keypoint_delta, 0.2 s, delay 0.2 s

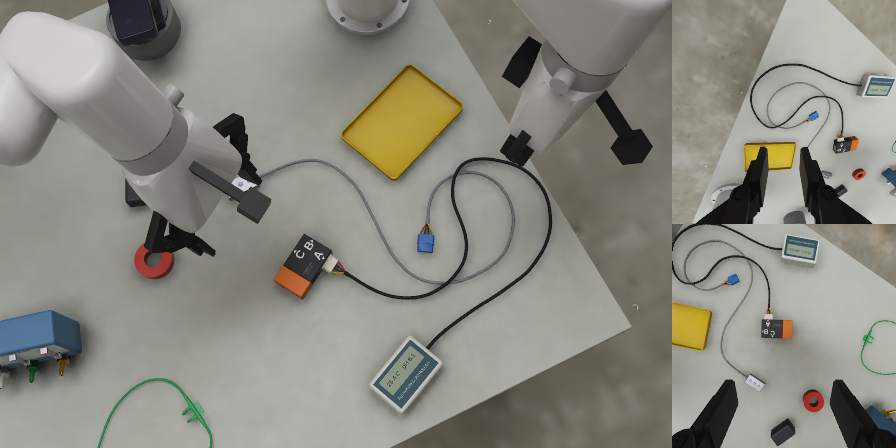R -191 820 276, 26 95 -15, -51 0 -86, 89. L 151 817 354, -18 98 -9, -58 -18 -79, 33. Camera 1018, -8 95 30, 100 8 0

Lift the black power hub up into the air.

R485575509541480473538479475 L442518461481483475458495484
